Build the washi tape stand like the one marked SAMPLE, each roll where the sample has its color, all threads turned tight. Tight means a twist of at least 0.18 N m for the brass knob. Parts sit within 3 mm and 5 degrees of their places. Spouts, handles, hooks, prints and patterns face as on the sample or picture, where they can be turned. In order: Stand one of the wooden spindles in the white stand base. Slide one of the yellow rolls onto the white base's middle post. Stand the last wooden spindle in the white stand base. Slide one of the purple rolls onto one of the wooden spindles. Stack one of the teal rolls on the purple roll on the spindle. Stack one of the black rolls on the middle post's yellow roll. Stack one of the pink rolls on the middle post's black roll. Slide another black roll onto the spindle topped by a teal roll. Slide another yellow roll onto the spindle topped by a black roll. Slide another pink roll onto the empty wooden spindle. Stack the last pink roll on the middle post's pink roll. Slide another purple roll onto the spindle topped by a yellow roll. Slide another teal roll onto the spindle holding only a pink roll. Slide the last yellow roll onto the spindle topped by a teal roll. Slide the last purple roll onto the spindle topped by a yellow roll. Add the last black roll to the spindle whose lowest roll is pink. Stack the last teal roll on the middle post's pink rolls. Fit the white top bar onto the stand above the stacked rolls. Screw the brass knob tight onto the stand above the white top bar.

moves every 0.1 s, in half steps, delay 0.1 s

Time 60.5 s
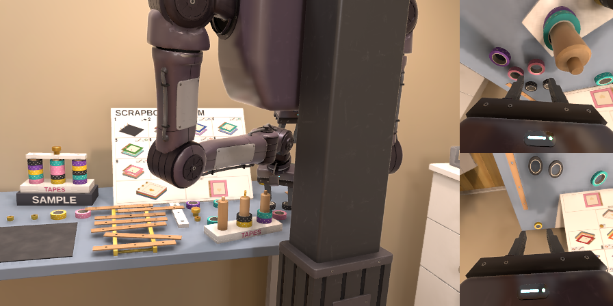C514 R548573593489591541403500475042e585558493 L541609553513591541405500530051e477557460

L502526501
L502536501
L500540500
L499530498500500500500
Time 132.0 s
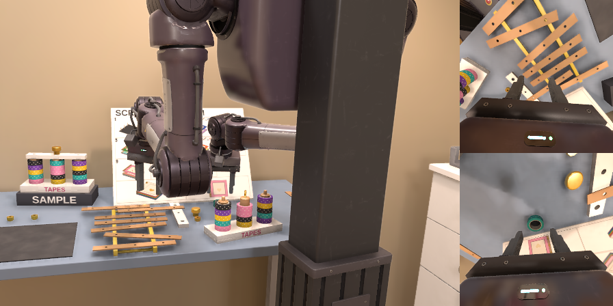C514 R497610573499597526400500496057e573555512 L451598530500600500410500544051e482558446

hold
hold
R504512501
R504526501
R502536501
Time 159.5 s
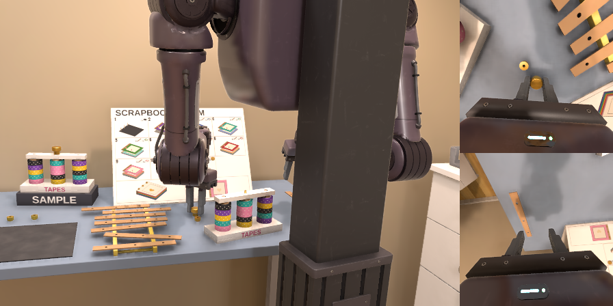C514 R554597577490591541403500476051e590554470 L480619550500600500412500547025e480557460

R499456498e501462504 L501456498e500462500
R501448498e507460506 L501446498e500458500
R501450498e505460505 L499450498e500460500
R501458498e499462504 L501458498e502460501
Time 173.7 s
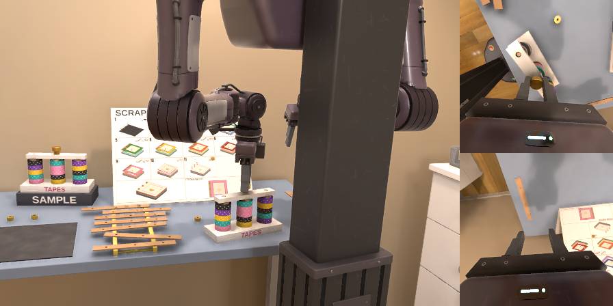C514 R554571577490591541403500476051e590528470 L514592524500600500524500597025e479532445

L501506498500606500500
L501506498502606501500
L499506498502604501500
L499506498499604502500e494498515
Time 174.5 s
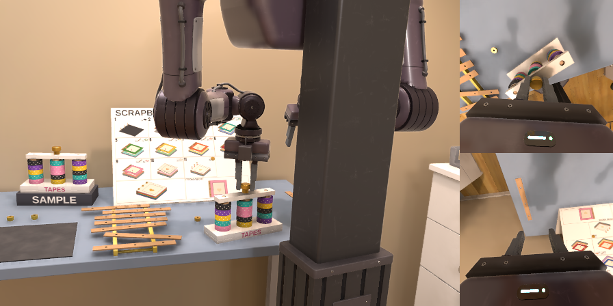C514 R554571577490591541403500476051e590528470 L514592524500600501596500472025e481532451

L499504498499606502500e493498510
L499504498500606500500e494500513
L499502498500598500510e497500512
L498500499502560501500
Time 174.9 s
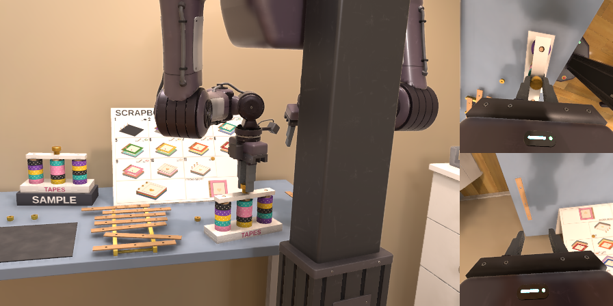C514 R554571577490591541403500476051e590528470 L514592524501600500546500411025e481532453

L498498499502520501500
hold
L499498498500500500500
hold
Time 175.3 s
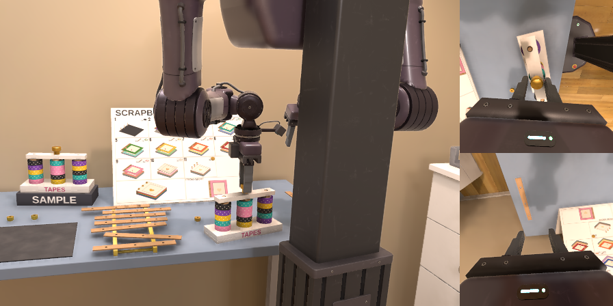C514 R554571577490591541403500476051e590528470 L514592524500600501521501402035e480532453

hold
hold
hold
L501498498500456500500
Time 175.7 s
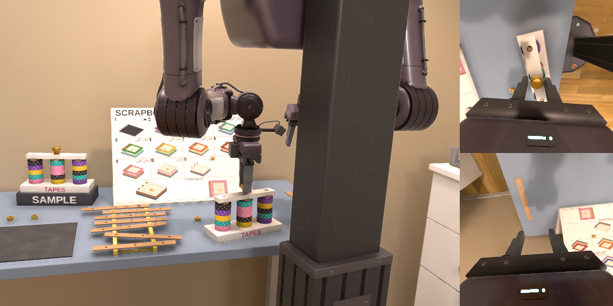C514 R554571577490591541403500476051e590528470 L514592524500600501521500402035e481532453

L501498498500412500500
L501500496500398500500
L501500496500398500500
L499500498501398498500
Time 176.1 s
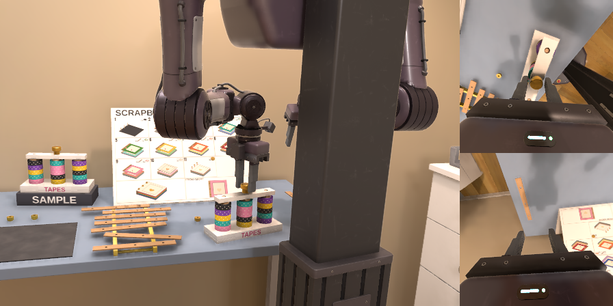C514 R554571577490591541403500476051e590528470 L514592524500600500575500433035e481532450

L498500499502398499500
L501498498500398500500
L499498498500398500500
L501498498502398501500
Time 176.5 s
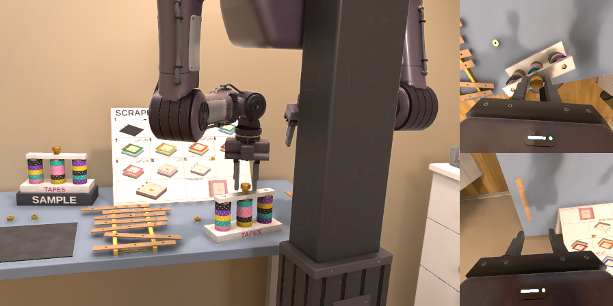C514 R554571577490591541403500476051e590528470 L514592524500600500600500507035e480532445

L501500496500398500500
L499500498501398498500
L499500498501398498500
L501498498500398500500
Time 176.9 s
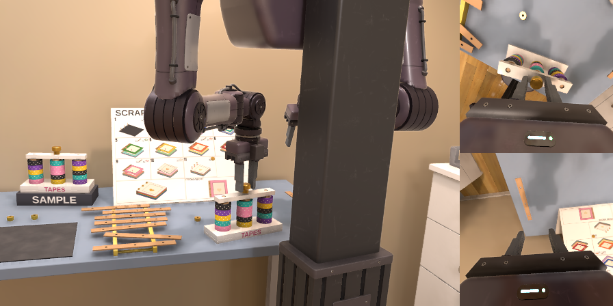C514 R554571577490591541403500476051e590528470 L514592524501600500565499576035e478532442

L501498498500398500500
L500500500500398500500
L501500498500398500500
L499498498500398500500
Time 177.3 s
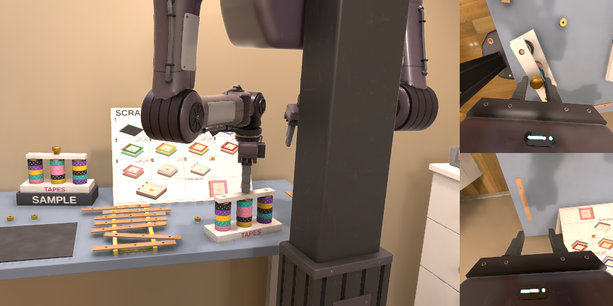C514 R554571577490591541403500476051e590528470 L514592524501600500492500600035e477532441

L499498498500398500500
L501500498500398500500
L501500498500398500500
L501498498500398500500e505502518
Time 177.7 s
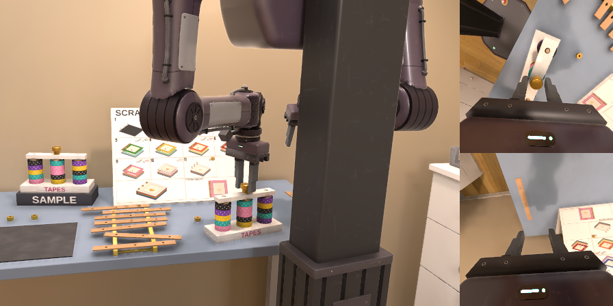C514 R554571577490591541403500476051e590528470 L514592524500600500423500564035e477532442

L501500498500398500500
L501500498500398500500
L501498498500398500500
L499498498500398500500
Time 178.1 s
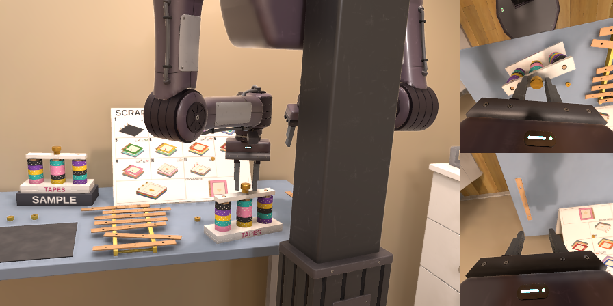C514 R554571577490591541403500476051e590528470 L514592524500600500400500490035e478532446

L498500499501398498500
L499500498501398498500
L501498496500398500500
L501498498498398499500e504500514
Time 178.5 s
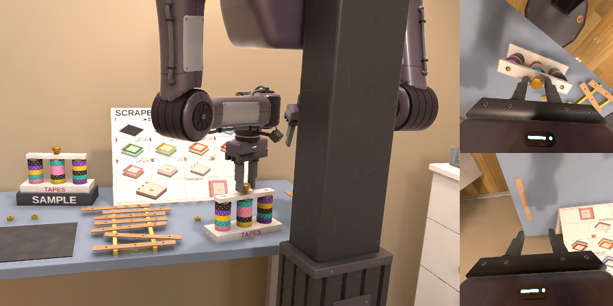C514 R554571577490591541403500476051e590528470 L514592524500600501437501422035e481532449

L498500499498398499500e499500502
L497500497500398500500e498500499
L499498498500398500500e502500501
L501498498500398500500e500500500
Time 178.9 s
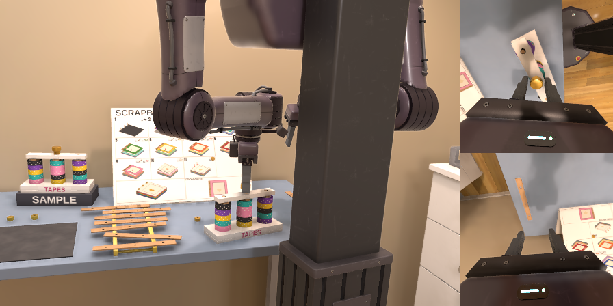C514 R554571577490591541403500476051e590528470 L514592524500600500511500401035e481532450

L501498498500404500500
L499498498501440498500e504502501
L501500498
L499500496500498500500
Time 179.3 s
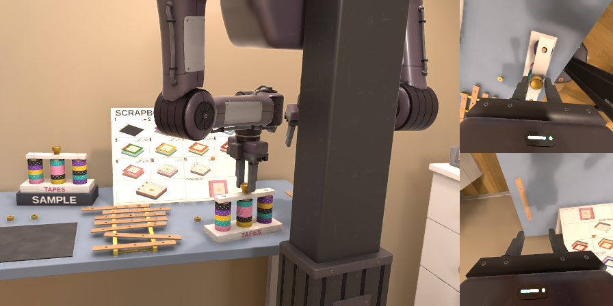C514 R554572577490591541403500476051e590528470 L514592524501600500562500422035e482532451

L499498498502500501480
hold
hold
hold
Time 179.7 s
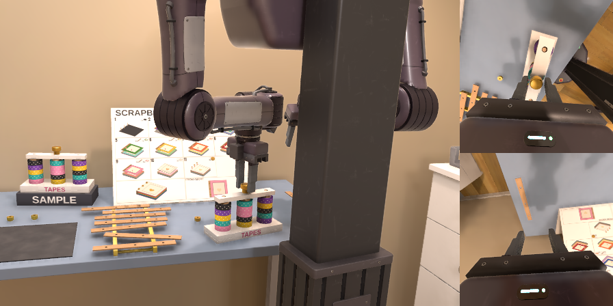C514 R554571577490591541403500476051e590528470 L514592524500600501562500422035e482532450

hold
hold
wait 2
L501500498499544502500
L501502498499590502500
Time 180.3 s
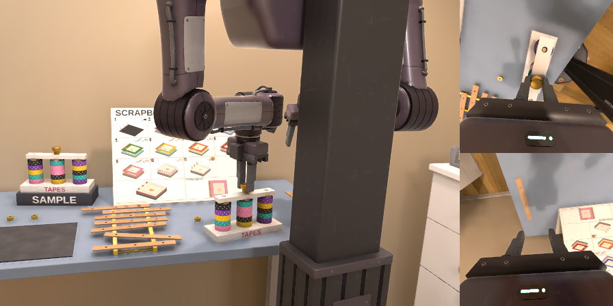C514 R554571577490591541403500476051e590528470 L514592524500600501562500422025e482532450

L501504498500604500500
L499506498500604500500
L499506498500606500500
L499506498502604501500
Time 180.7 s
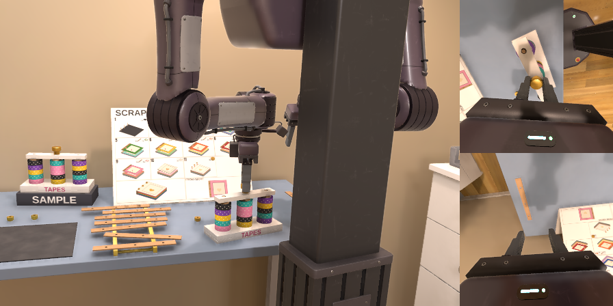C514 R554571577490591541403500476051e590528470 L514592524501600500493500400025e479532447

L499506498501604502500
L499506498501606502500
L499506498500606500500
L499506498500600500500
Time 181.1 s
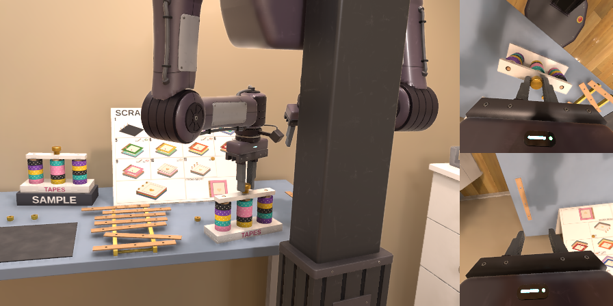C514 R554571577490591541403500476051e590528470 L514592524500600501423501436025e477532444

L499506498502574501500
L499506498502548501500
L499506498499538502500
L499506498499534502500
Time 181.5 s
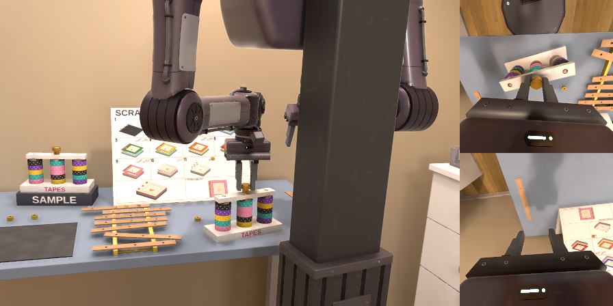C514 R554571577490591541403500476051e590528470 L514592524501600501401501488025e477532442

L499506498500534500500
L499506498500540500500
L499506498499564502500
L499506498501584502500
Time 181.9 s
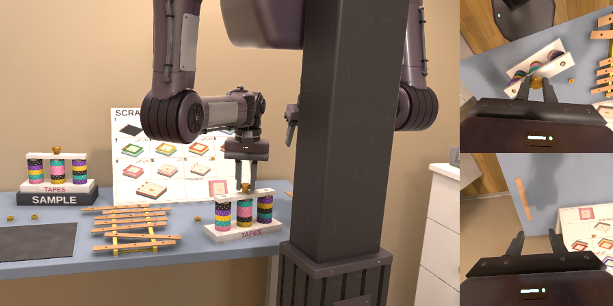C514 R554571577490591541403500476051e590528470 L514592524501600500401501517025e477532441

L499506498502572501500
L499506498499548502500
L499506498499536502500
L499506498502536501500
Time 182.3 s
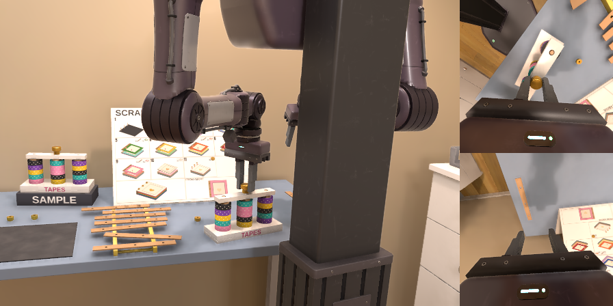C514 R554571577490591541403500476051e590528470 L514592524501600500423500563025e478532442

L499506498502536501500
L499506498501538502500
L499506498501564502500
L499506498499586502500
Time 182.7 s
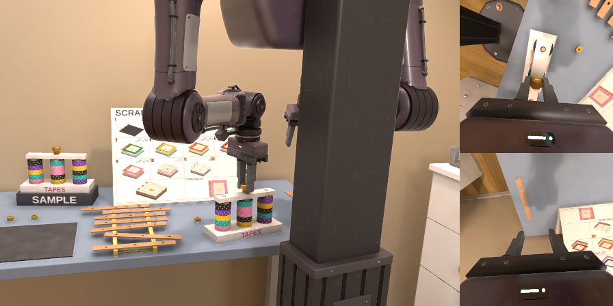C514 R554571577490591541403500476051e590528470 L514592524501600500444500583025e478532442

L499506498499572502500
L499506498502548501500
L499506498500536500500
L499506498500534500500
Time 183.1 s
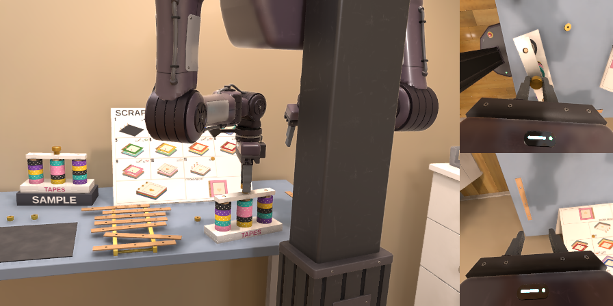C514 R554571577490591541403500476051e590528470 L514592524500600500492500600025e478532443

L499506498500534500500
L499506498500540500500
L499506498502564501500
L499506498501590502500
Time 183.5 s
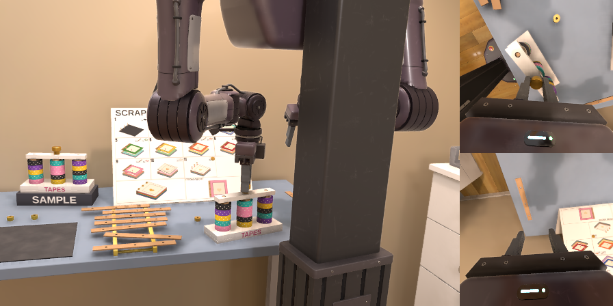C514 R554571577490591541403500476051e590528470 L514592524501600500521500598025e479532444

L499506498499602502500
L499506498500600500500
L499506498500576500500
L499506498500548500500
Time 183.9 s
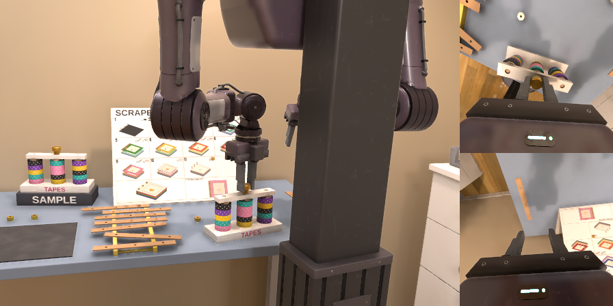C514 R554571577490591541403500476051e590528470 L514592524500600501580499559025e480532448

L499506498500536500500
L499506498499534502500
L499506498499534502500
L499506498500540500500e490500507
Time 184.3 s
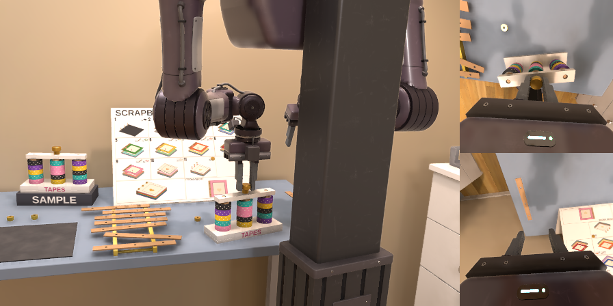C514 R554571577490591541403500476051e590528470 L514592524501600501595499530025e481532451

L499506498499564502500e489500503
L499506498499586502500e488500505
L499506498499572502500
L499506498499548502500e491502504
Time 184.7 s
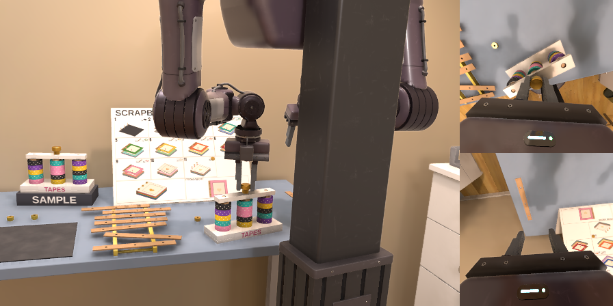C514 R554571577490591541403500476051e590528470 L514592524501600500599499483025e480532452

L499506498500536500500
L499506498500534500500e489502501
L499506498499534502500
L499506498499540502500e489500501
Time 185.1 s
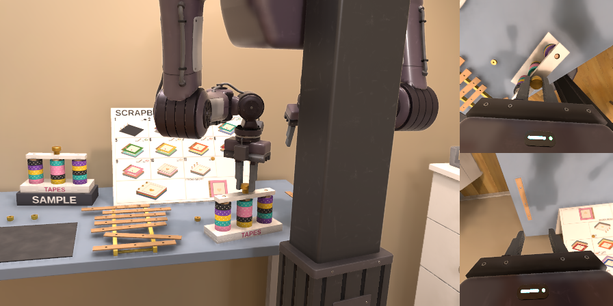C514 R554571577490591541403500476051e590528470 L514592524501600500588500452025e480532452

L499506498502564501500
L499506498502590501500e488500513
L498504499499602502500e497502512
L499502498501598502510
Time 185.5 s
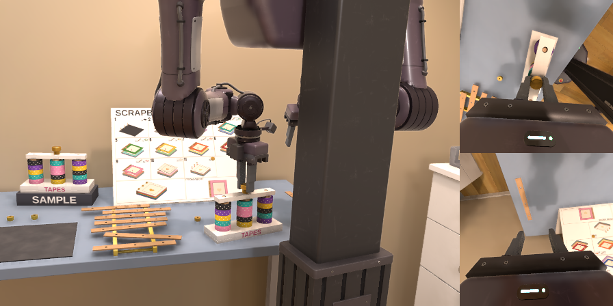C514 R554571577490591541403500476051e590528470 L514592524501600501555500416025e480532453

L499502498501560502500e493498510
L498500499499520502500
hold
hold
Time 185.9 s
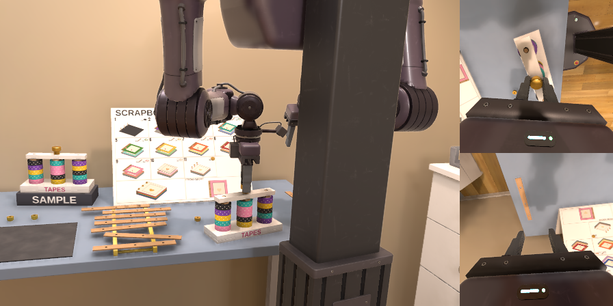C514 R554571577490591541403500476051e590528470 L514592524500600500511500401025e481532454

L499498498
hold
hold
hold
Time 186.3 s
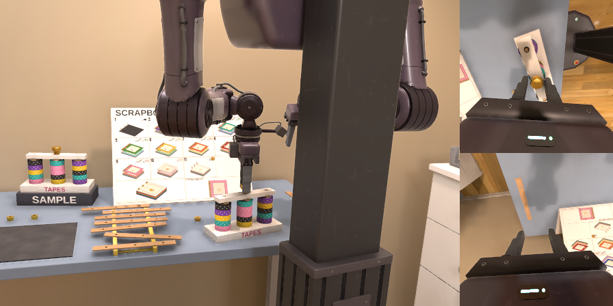C514 R554571577490591541403500476051e590528470 L514592524500600500511500401035e481532454

L501500498500456500500
L501500498501410498500
L499498496501396498500
L499498496500396500500
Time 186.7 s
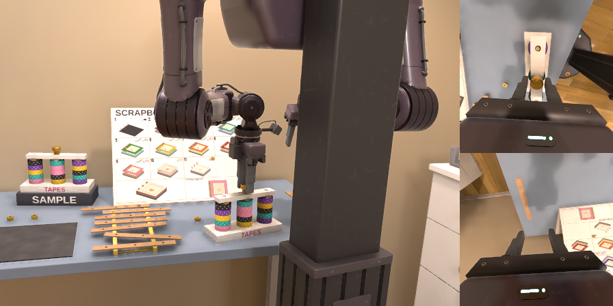C514 R554571577490591541403500476051e590528470 L514592524500600500553500415035e481532452

L501500498500396500500
L501500498502396501500
L501498498502396501500
L499498498501396498500
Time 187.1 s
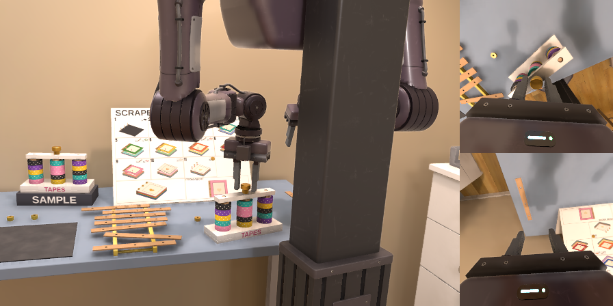C514 R554571577490591541403500476051e590528470 L514592524500600500598500479035e480532447

L499498498501396498500
L501500498500396500500
L501500498500396500500
L499500498502396501500
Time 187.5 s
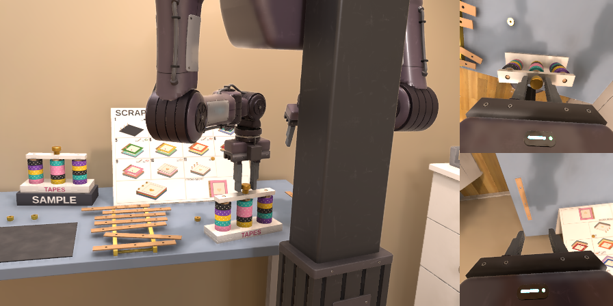C514 R554571577490591541403500476051e590528470 L514592524500600500582500557035e479532443

L501500498502396501500
L501498498500396500500
L501498498501396498500
L501500498501396498500
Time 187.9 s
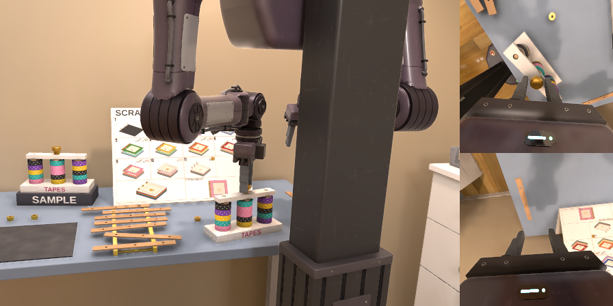C514 R554571577490591541403500476051e590528470 L514592524500600500516500599035e477532442

L499500498500396500500
L499498498500396500500
L501498498500396500500
L500500500500396500500
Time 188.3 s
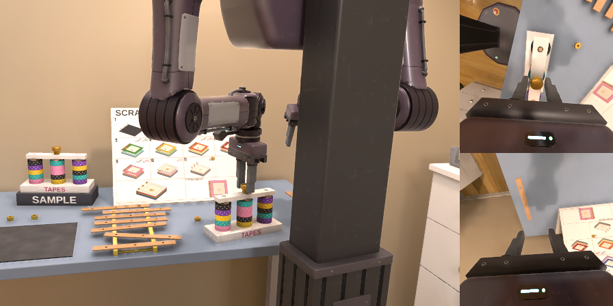C514 R554571577490591541403500476051e590528470 L514592524500600501440500580035e477532442

L500500500501396498500e510500517
L501500498501396498500
L501498496498396499500
L499498498498396499500
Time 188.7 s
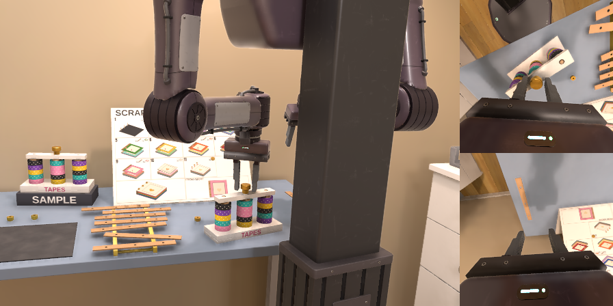C514 R554571577490591541403500476051e590528470 L514592524500600501401500511035e478532445

L499500498500396500500
L501500498500396500500
L501498498500396500500
L499498498500396500500
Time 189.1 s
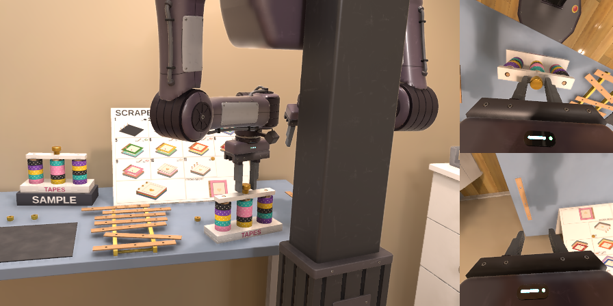C514 R554571577490591541403500476051e590528470 L514592524500600501423501436035e480532449

L499500498500396500500e507500506
L499500498500396500500e499500498
L499498498501396498500e499500498
L499498498501402498500e500500500
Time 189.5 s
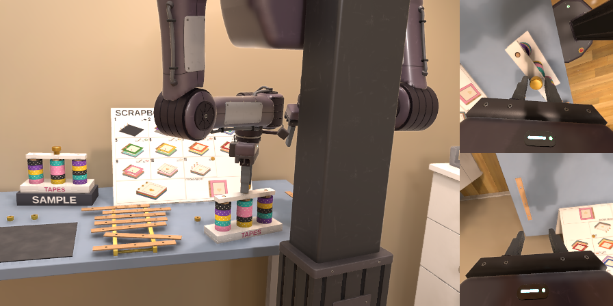C514 R554571577490591541403500476051e590528470 L514592524500600501493501400035e482532450

L499500498500440500500
L499500498500480500500
L501498498
L501498498500500500480
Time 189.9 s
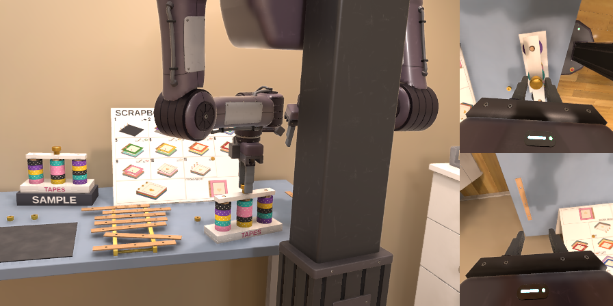C514 R554571577490591541403500476051e590528470 L514592524500600501530500405035e482532451

hold
hold
hold
hold
